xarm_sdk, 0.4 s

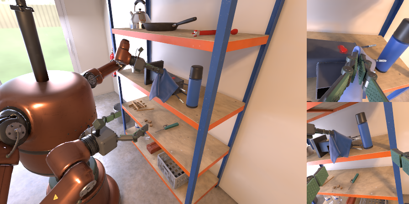R 488 -73 1096, 45 89 -7, 89 -45 -2, 138. L 531 415 1148, 85 34 -39, 37 -93 0, 4. Camera 659 -537 1455, -16 85 -49, 98 18 -1
right.set_servo_cartesian([488.0, -73.0, 1096.1, -161.4, -85.8, 44.7])
right.set_gripper_position(850)
left.set_servo_cartesian([530.8, 415.0, 1148.1, 179.5, -66.8, 22.3])
left.set_gripper_position(26)

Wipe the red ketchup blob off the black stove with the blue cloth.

right.set_servo_cartesian([487.9, -73.0, 1096.2, -161.7, -85.8, 45.0])
left.set_servo_cartesian([578.8, 466.0, 1135.8, 180.3, -67.6, 25.9])
left.set_gripper_position(0)
